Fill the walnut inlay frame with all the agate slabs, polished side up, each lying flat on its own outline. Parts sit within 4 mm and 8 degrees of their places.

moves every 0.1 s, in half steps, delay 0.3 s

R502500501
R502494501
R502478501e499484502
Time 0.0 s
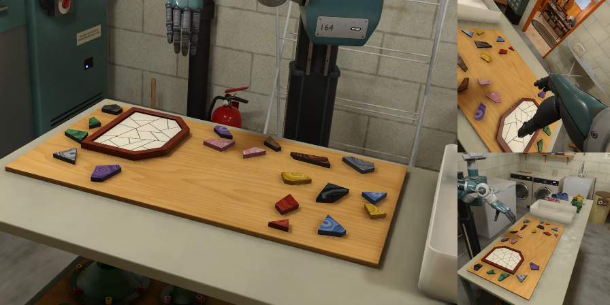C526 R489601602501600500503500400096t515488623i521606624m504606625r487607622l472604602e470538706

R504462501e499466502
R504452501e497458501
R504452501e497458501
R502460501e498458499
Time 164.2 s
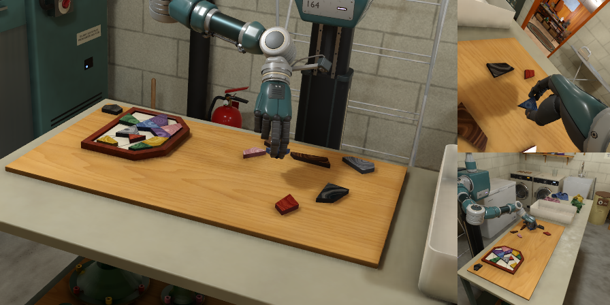C526 R532645566500600490493490401025t515527624i524567626m506568625r490542559l478540554e469586647

R390500581496500501500
R388500583494500500500
R389500581493498502500
R390500581495498503500
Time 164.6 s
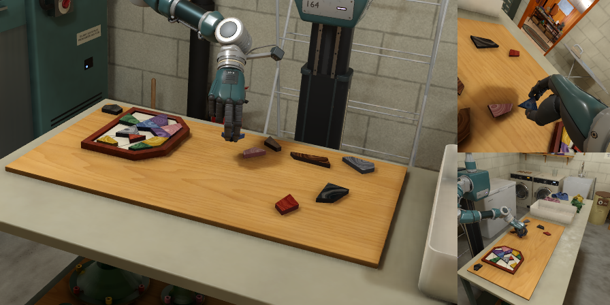C526 R509645584500599486493486401025t515527624i524567626m506568625r490542559l478540554e454582674

R392500582496500501500
R394500578494500500500
R402502573494500500500
R416502562496500501500
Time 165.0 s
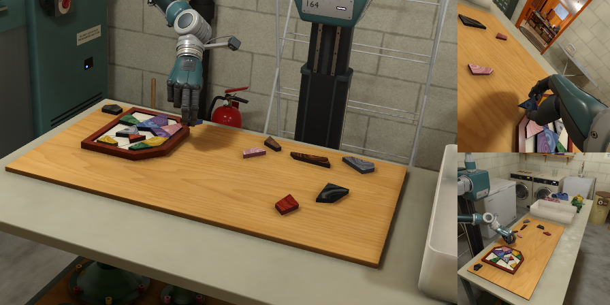C526 R485645601499598481495481402025t515527624i524567626m506568625r490542559l478540554e451576704

R435504548t500503499m500498500r500500501
R453508535497500501500l501500501
R472510522
R487510513
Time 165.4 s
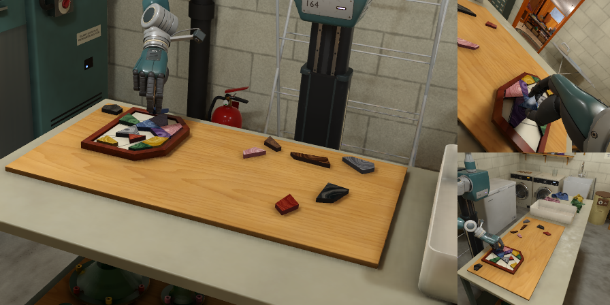C526 R466645614499598478495478403025t515527624i524567626m506568625r490542559l478540554e455570723

R498506506
R503504503
hold
hold
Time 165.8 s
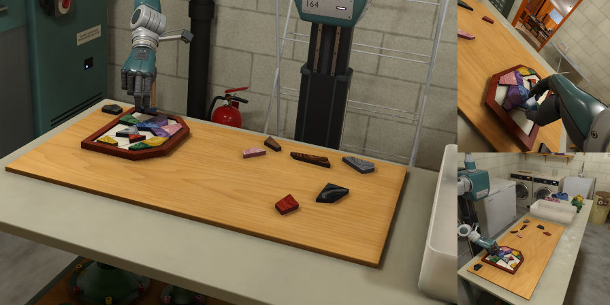C526 R461647617499597477495477403025t515527624i524566625m506567625r490542560l479540555e455569725

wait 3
R506498500
hold
hold
R504500499
hold
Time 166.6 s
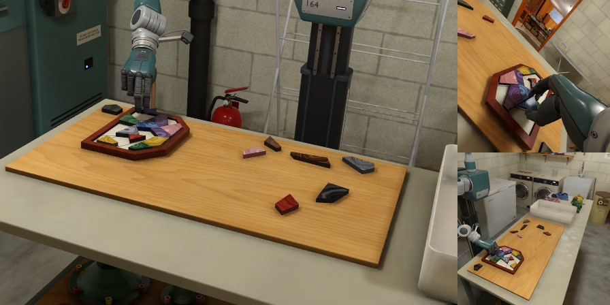C526 R462648617499597477495477403025t515527624i524566625m506567625r490542560l479540555e455569725

hold
R500502500499498497500
R499504497497496497500
R499506497496496499500
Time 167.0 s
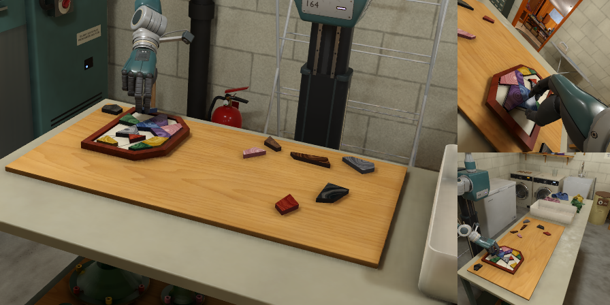C526 R462648617499597477495477403025t515527624i524566625m506567625r490542560l479540555e455569725

R501508498
R503508499
R504508499
R504510499
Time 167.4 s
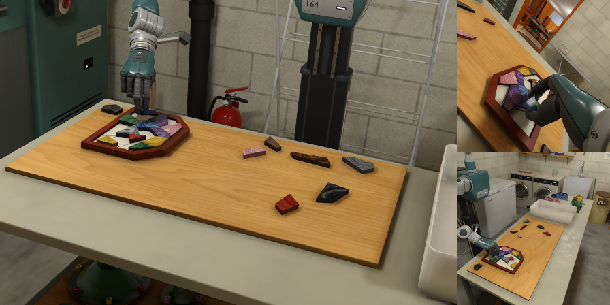C526 R461649616501597475497475403025t515527624i524566625m506567625r490542560l479540555e455570724

R504510499
R503508499
R503506499t500503500
Rt500501500i500499500m500499500
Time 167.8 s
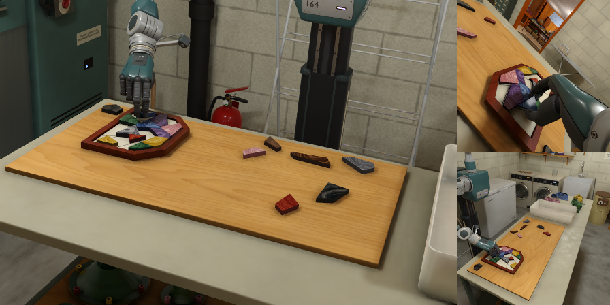C526 R461651616501597475497475403025t515527624i524566625m506567625r490542560l479540555e455570723

Rt500499500i500501500m500501500
Rt500499500i500502500m500502500
Rt500498500i500503500m500503500
Rt500498500i500503500m500503500
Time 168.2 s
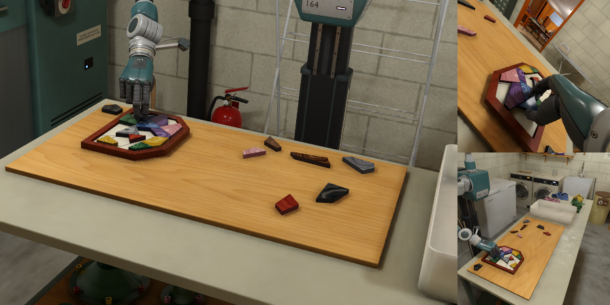C526 R461652615501597475497475403026t515526624i524566626m506567625r490542560l479540555e454571722

hold
Ri500502500r500500502l500500502
Rt500499500r500498503
Rr500498503l500500503
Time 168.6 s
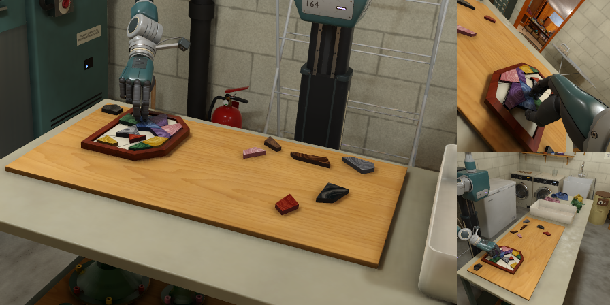C526 R461652615501597475497475403031t515524624i524570626m506571625r490542560l479540555e454571722

Rr500499503
hold
Rr500500502l500500501
hold
R504492501l500499501
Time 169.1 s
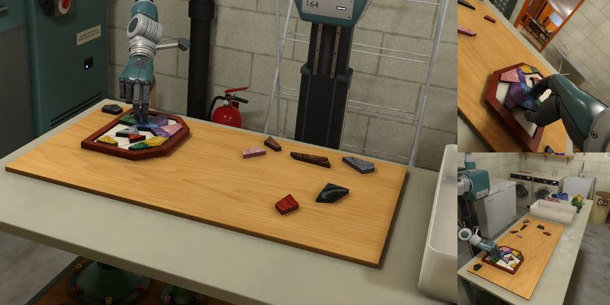C526 R461652615501597475497475403033t515523624i524571626m506571625r490540565l478540558e454571722

R504484501
R504474501
R504470501
R504472501l501500500
R506478502
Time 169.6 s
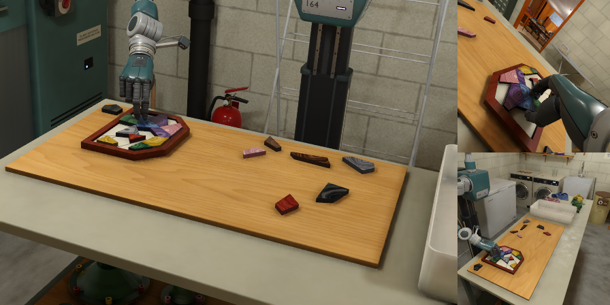C526 R461650616501597475497475403033t515523624i524571626m506571625r490540566l478539559e455570724

R504486501
R504494499
hold
hold
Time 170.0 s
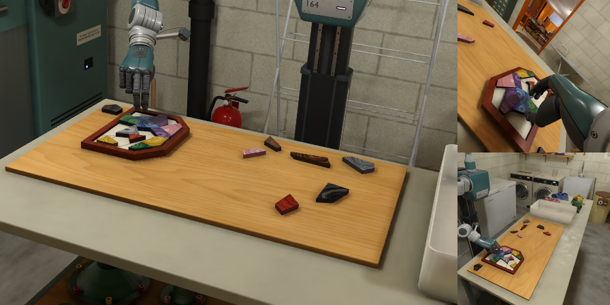C526 R461644616501597475497475403033t515523624i524571626m506571625r490540566l479539559e456569726

hold
Rt500496501i499505501m500496498
Rt500485502i497517502m499483487
Rt500474501i496526501m499474469
Rt501470498i495528497m500477460
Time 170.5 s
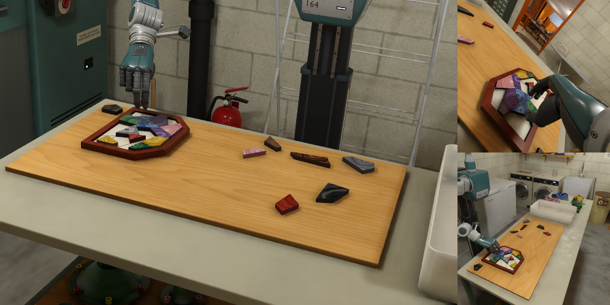C526 R461644615501597475497475403033t515523624i524571626m506571625r490540566l479539559e455569725

Rt501478497i494518496m501490468
Rm501498480
Rm501500491
Rm500500495
